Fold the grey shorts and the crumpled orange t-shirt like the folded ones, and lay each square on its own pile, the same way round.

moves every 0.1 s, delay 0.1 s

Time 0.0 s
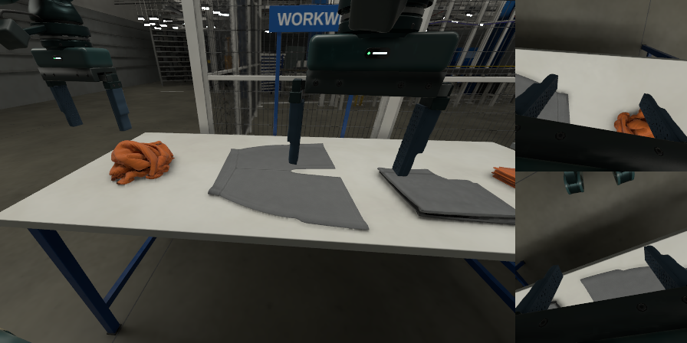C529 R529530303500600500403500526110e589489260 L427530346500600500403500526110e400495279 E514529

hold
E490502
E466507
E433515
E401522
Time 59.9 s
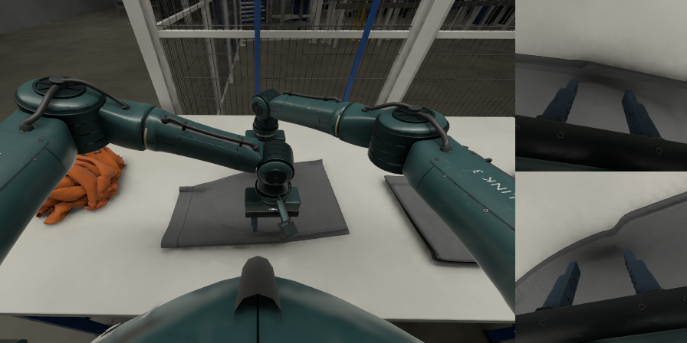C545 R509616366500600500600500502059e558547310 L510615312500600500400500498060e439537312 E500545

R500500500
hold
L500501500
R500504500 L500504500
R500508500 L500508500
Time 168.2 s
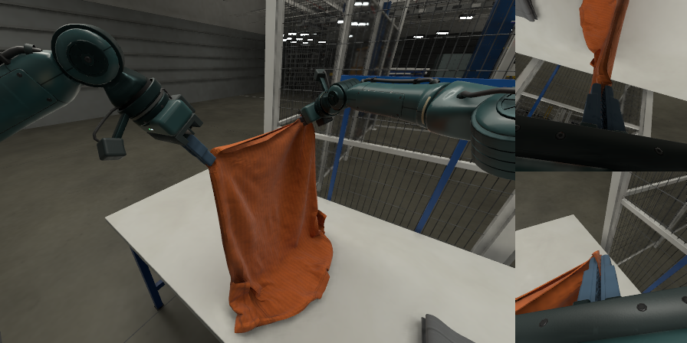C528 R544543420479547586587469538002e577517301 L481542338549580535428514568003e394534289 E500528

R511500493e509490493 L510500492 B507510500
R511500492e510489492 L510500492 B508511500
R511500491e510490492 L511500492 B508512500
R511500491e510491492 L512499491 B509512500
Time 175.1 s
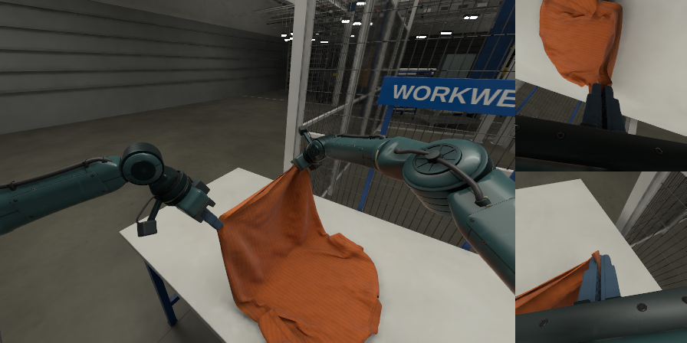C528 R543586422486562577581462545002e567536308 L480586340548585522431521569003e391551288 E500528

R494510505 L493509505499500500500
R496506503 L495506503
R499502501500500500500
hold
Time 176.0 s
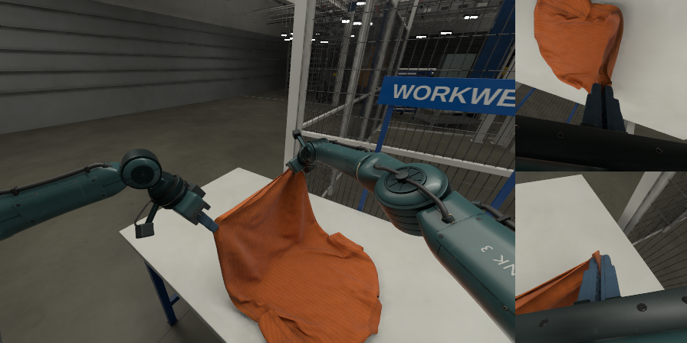C528 R540590424487563577580461546002e561545309 L477589342548585521431522569003e390553287 E500528

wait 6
B500501500
B503505500
B509511500
B515519500
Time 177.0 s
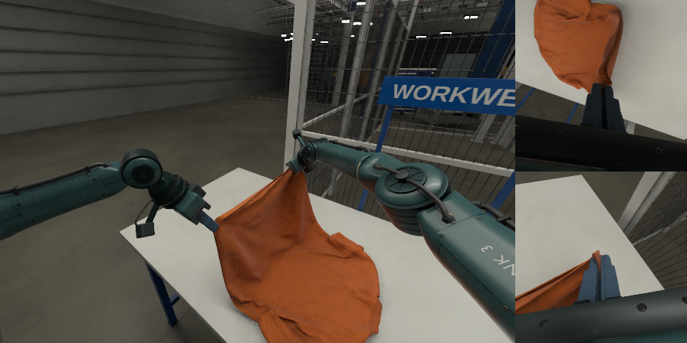C528 R540590424487563577580461545002e560545309 L477589342547585521431522569003e390553288 E500528

B520526500
B522530499
R499500500 B523531499
B523531500
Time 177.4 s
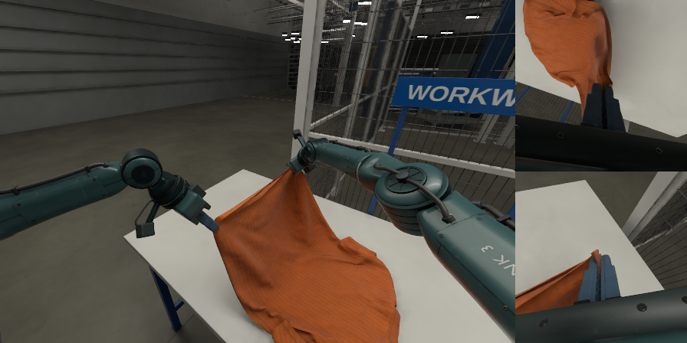C528 R540590424487563577580461546002e561545308 L477589342548585521431522569003e391553287 E500528

B521528500
B518524499
B513517499
B507509500
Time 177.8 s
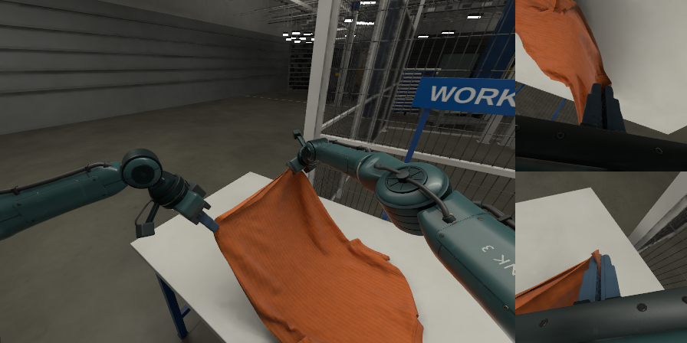C528 R540590424487563577580461546002e561545308 L477589342548585521431522569003e391553287 E500528

hold
hold
hold
L500500500
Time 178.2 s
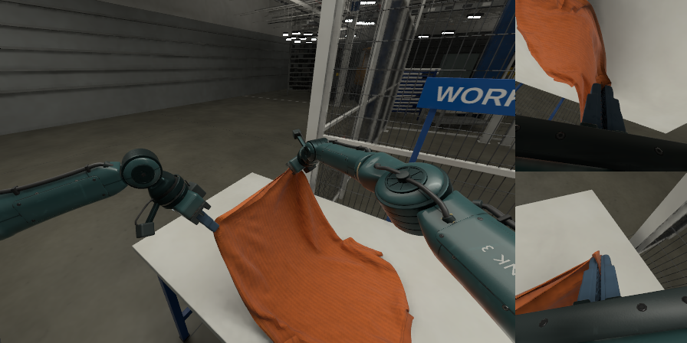C528 R540590424487563577580461546002e561545309 L477589342548585521431522569003e390553287 E500528

hold
hold
hold
hold
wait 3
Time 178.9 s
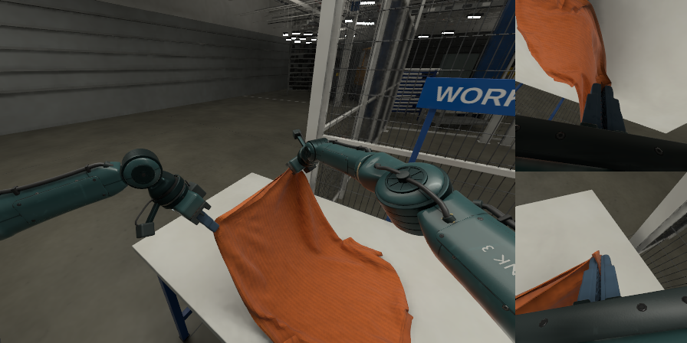C528 R540590424487563577580461546002e561545309 L477589342548585521431522569003e390553287 E500528

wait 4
R500501499500499497500 L500501500
R500502499500497495500 L500502499499500500500
R500503499500496494500 L500503499
R500504499500496493500 L500503499499500500500
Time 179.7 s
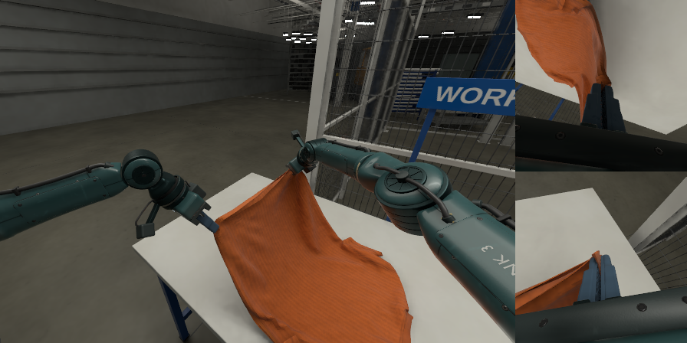C528 R540590424488564576577457548002e561545309 L477590342548586520431522568003e390553287 E500528

R500504499500496492500 L500503498499500500500
R501504499501496491500 L500504498498500501500
R501505498501495490500 L500504498
R501504498500495490500e502504501 L501504499498501500500
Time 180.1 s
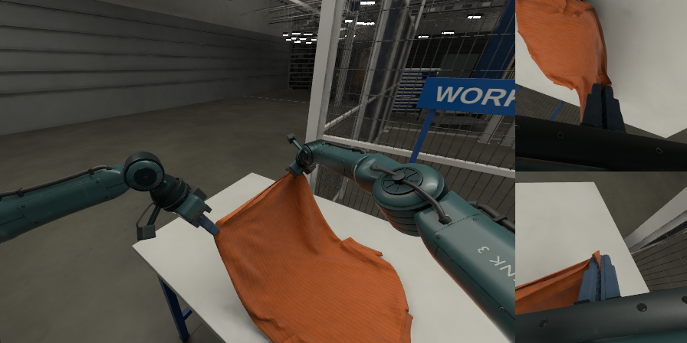C528 R540592423491565576567448552002e560545309 L477591341547586518430523568003e391553287 E500528

R500504498500494490500e500505501 L500505498
R501505499500494490500e498505500 L500505498498500500500e502501501
R500504499500495490500 L500503499
R501505498500495490500 L501504498499500500500
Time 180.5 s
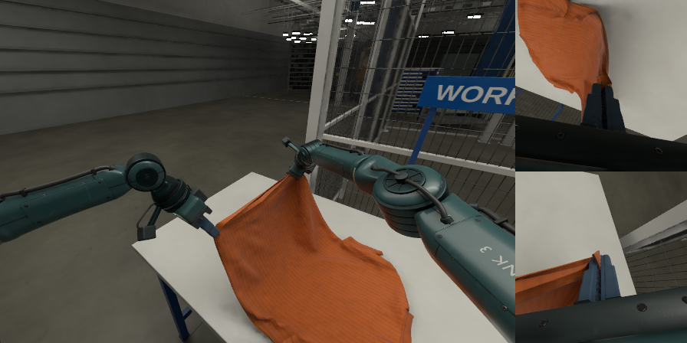C528 R541594422495566575554439558002e560546309 L477593340547587516431525568003e391554288 E500528

R500505498501495490500 L500506498498501501500
R500504499501495491500 L500504499
R500503499500496492500 L500503499499500500500
R500503499500496492500 L500503498499500500500
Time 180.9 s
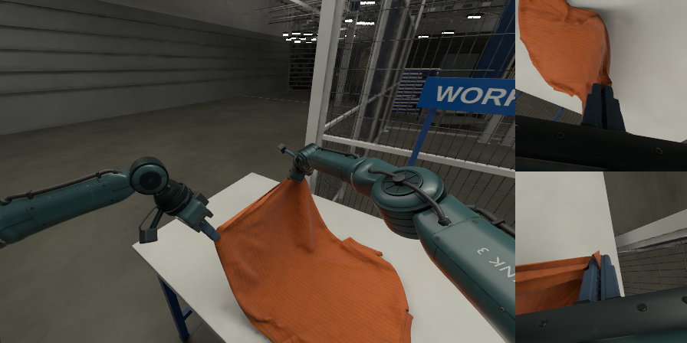C528 R541596422498566575540431561002e560546309 L477595340546588514431526568003e392555288 E500528

R500503499500496493500 L500503499499500500500
R500503499500497494500 L500503499499500500500
hold
R500500500500499499500
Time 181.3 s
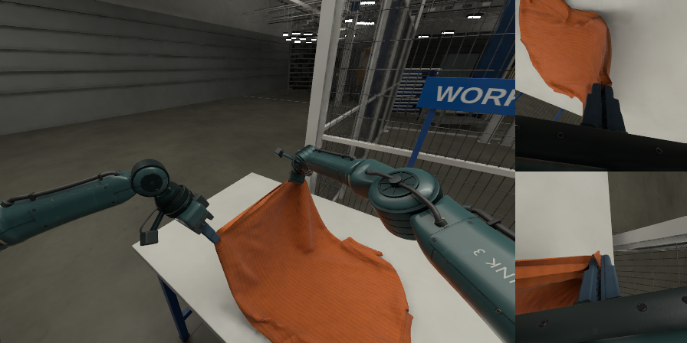C528 R541597421501566575530428563002e559547309 L477596339546588513431527568003e392555288 E500528

hold
R500500500
hold
hold
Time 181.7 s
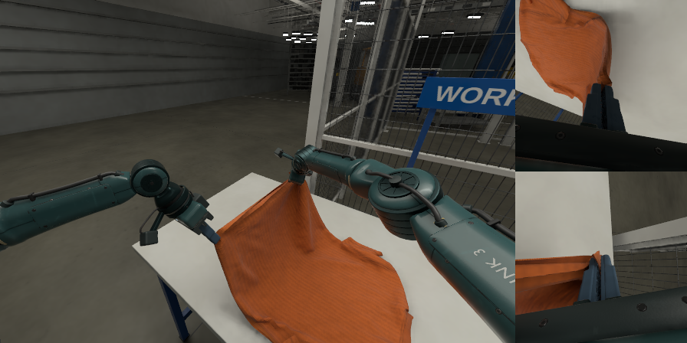C528 R541597421501566575530428563002e559547309 L477596339546588513431527568003e392555288 E500528

hold
R500503500e503505501 L500503500
R500509500e503512500 L500509500e500508500
R501517500e501518500 L500516500e500515500
R501523501e499521500 L500523500e500520500
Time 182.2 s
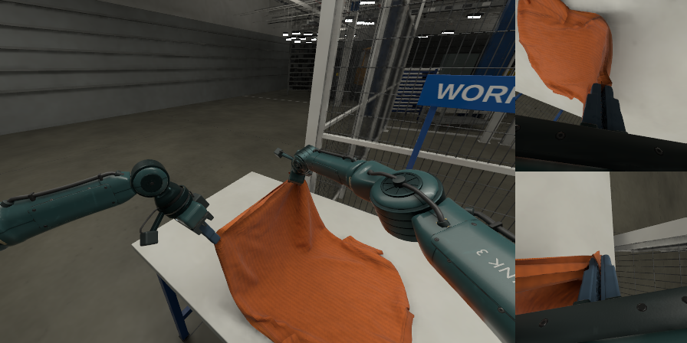C528 R540597421501566575530428563002e559547309 L477596339546588513431527568003e392555288 E500528

R500526500e499525500 L500527500e500524500
R499524500e499524500 L500525500e500524500
R500523500e499523500 L500522500e500523500
R500521500e500521500 L500520500e500521500
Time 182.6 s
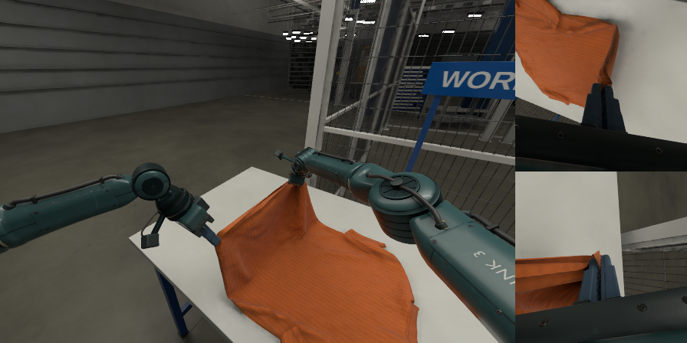C528 R541599421501566575530428563002e559547309 L477598339546588513431527568003e392554288 E500528

R500519500e501520500 L500519500e500520500
R500516500e501517500 L500517500e500518501
R500511500e501512500 L500511500e501515501
Le501506501
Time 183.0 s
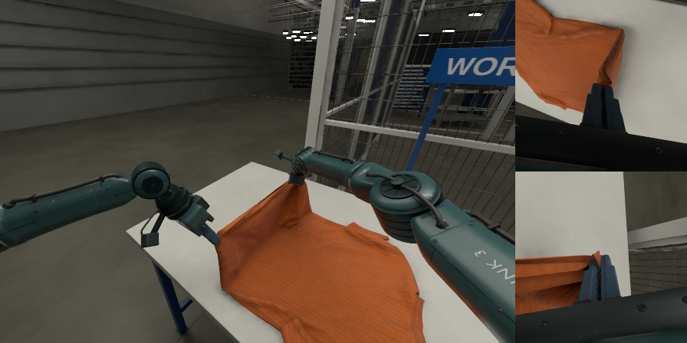C528 R541598421501566575529428563002e559547309 L477597339546588513431527568003e392554288 E500528

hold
hold
R500501500
hold
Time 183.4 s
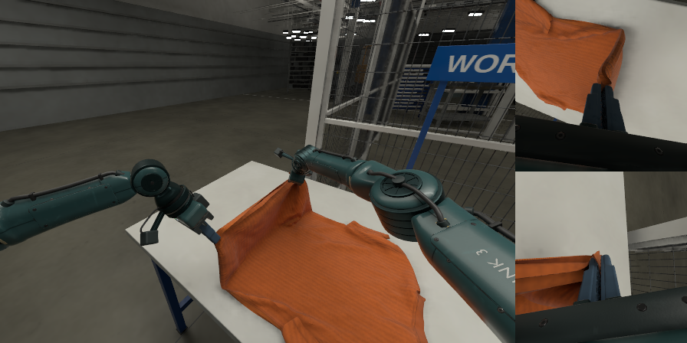C528 R541597421501566575530428563002e559547309 L477596340546588513431526568003e392555288 E500528

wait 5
R501500500
R501500499 L501500499
R502500499 L502500498 B501501500
R503500499 L503500498 B502502500
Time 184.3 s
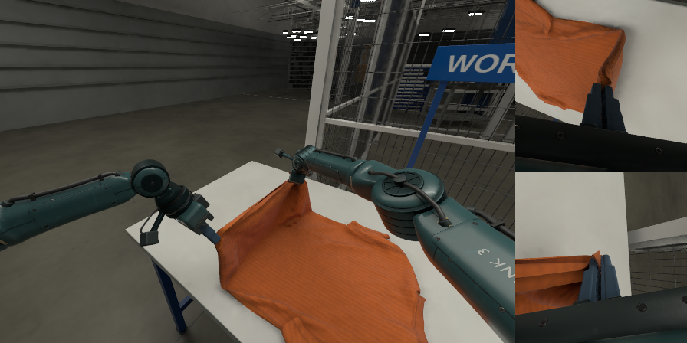C528 R541597421501566575530428563002e560547309 L478596339546588513431527568003e392555288 E500528

R503500498 L503500498 B502503500
R503500497 L503500497 B502504500
R505499497 L504500496 B503505500
R506500496 L505500496 B504506500
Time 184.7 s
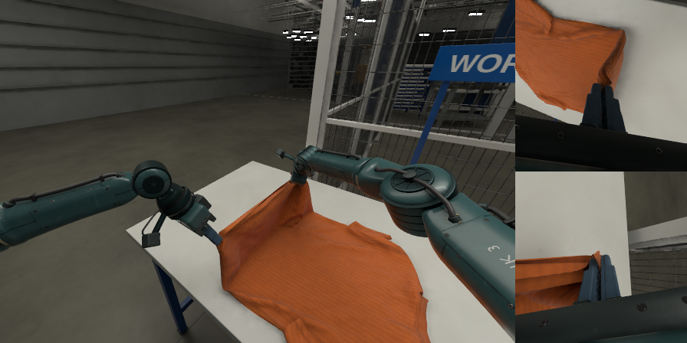C528 R542597420501566575530428563002e563545309 L479596338546588513431527567003e392555289 E500528

R506501496 L507500496 B505506500
R507500495 L507500495 B505507500
R508499495 L508500495 B505507500
R507500494 L508500494 B505508500
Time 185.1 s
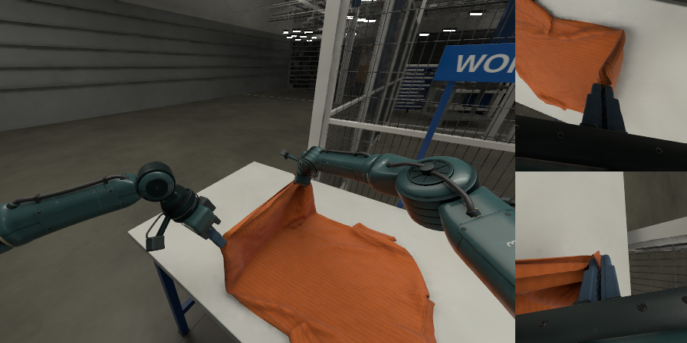C528 R545597418501566575530428563002e567542308 L482596336546588513431526568003e393555289 E500528

R508500494 L509500494 B506509500
R510500493 L509500493 B507510500
R510500493 L509500493 B507510500
R511500493 L510500492 B507510500
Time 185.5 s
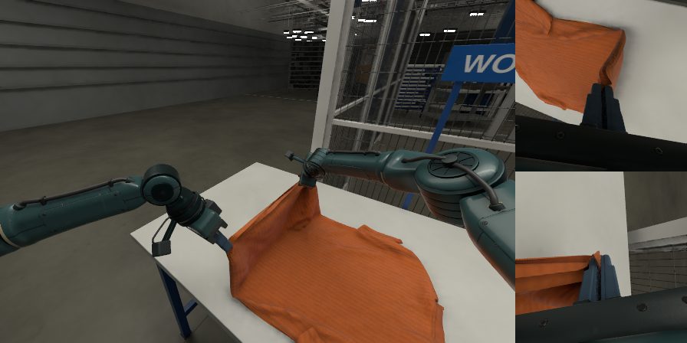C528 R549597415501566575530428563002e574538307 L486597333546588513431527567003e395555290 E500528

R511500492 L511499492 B508511500
R511500492 L512499492 B508512500
R511501492 L512500491 B509512500
R512500491e511489495 L512500491 B509512500
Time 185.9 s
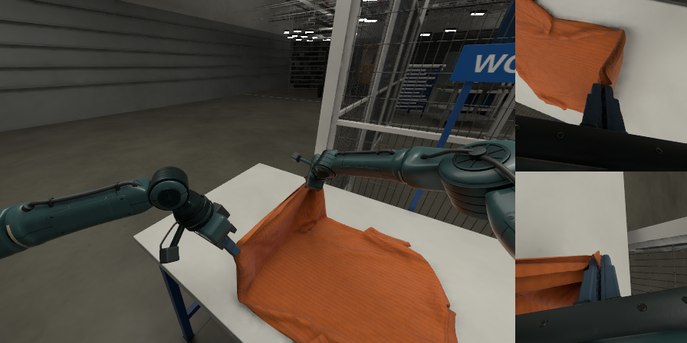C528 R554598412501566575530428563002e580535305 L491596329546588513431527568003e397556292 E500528

R514499491 L513500491 B509512500
R513500490 L513500490 B509513500
R513500491 L513500490 B509514500
R513501491 L513500491 B509514500
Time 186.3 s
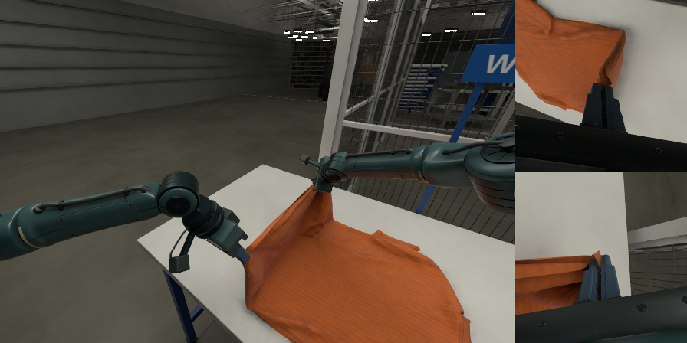C528 R560598407501566575530428563002e585531302 L497596325546588513431526567003e401556294 E500528

R514500490e518500493 L513500490 B509514500
R514500490e521503492 L514500490e508497507 B510513500
R514500490e520504492 L514500490 B510514500
R514501491e519504491 L514500491 B510514500
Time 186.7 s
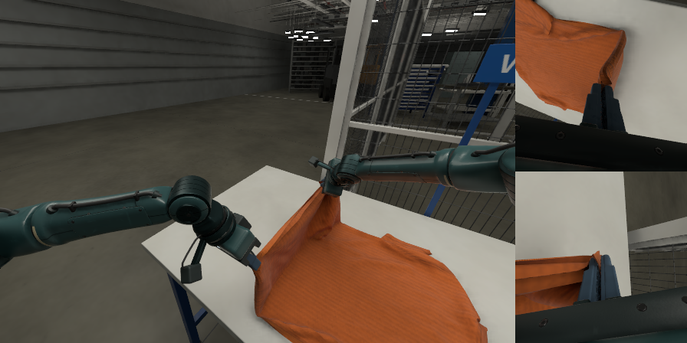C528 R566597403501566575530428563002e593531299 L503596321546588513431526567003e405556297 E500528

R514500490 L513500490 B510514500
R514499491 L513500490 B509514501
R514500491 L514500490 B509514501
R513500490 L514500490 B509513500
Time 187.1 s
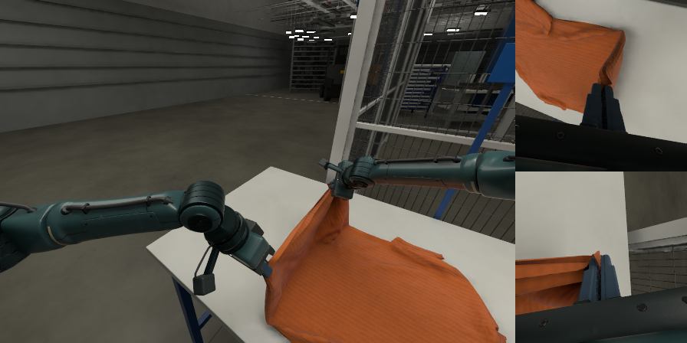C528 R572597399501566575530428563002e601531295 L509596317546588513431526568003e409555300 E500528

R513500491 L513499490 B510513500
R514500491 L513499490 B510513500
R513500491 L513500491 B509513500
R512500491 L512500491 B508513500
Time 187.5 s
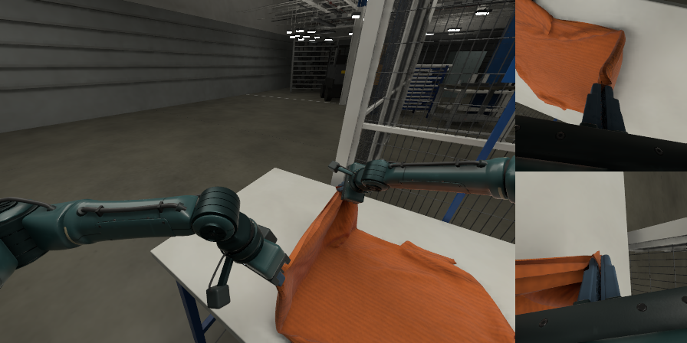C528 R577597395501566575530428563002e606531291 L514596313546588513431526568003e414555303 E500528

R513500491 L512500491 B508512500
R512500492 L512500492 B509512500
R511500493 L512500492 B508511500
R511500493 L510500492 B508511500
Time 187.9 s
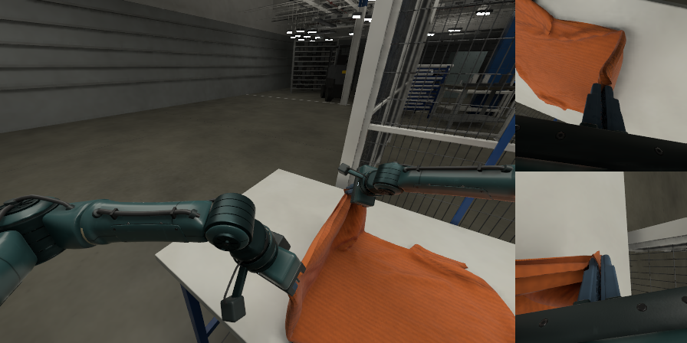C528 R583598390501566575530428563002e611531287 L520596308546588513431527568003e420556305 E500528

R511499492 L510500492 B507510500
R509500493 L510500493 B507510500
R509501494 L509500494 B506509500
R508500495 L508500494 B506509500
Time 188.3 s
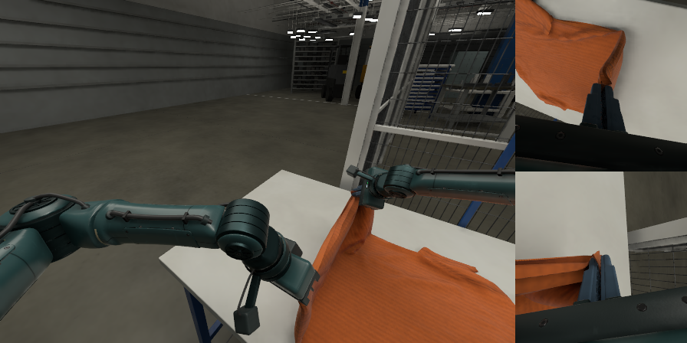C528 R587597388501566575530428563002e615531283 L524596306546588513431526567003e424556307 E500528

R508500494 L508500494 B506508500
R507500495 L507500494 B505507500
R507500496 L506500495 B504506500
R506500496 L506499496e505495502 B504506500
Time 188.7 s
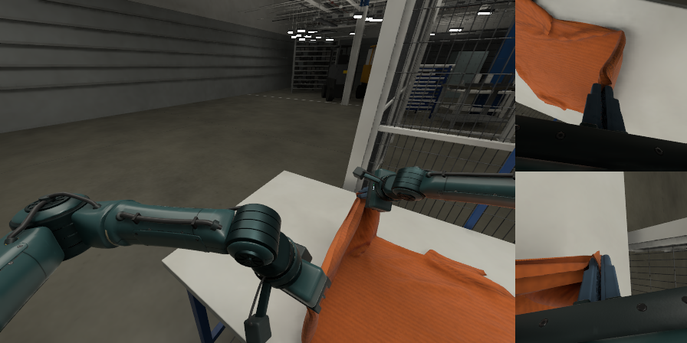C528 R590598385501566575530428563002e617532280 L527596303546588512431527567003e428556308 E500528

R505500496 L505499497e504495502 B504505500
R505500497e502498496 L504500497e504500500 B503504500
R504500498e501497498 L503500497 B502504500
R502499498 L503499497 B502503500
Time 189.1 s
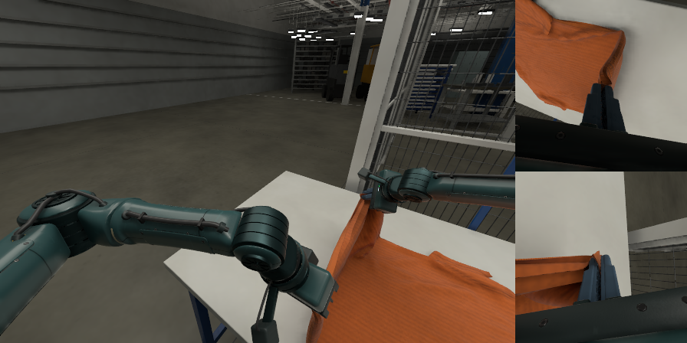C528 R593597383501566575530428563002e619531278 L530596301546588512431527567003e431555308 E500528

R501500498 L502500498 B502502500
hold
R501500500
hold
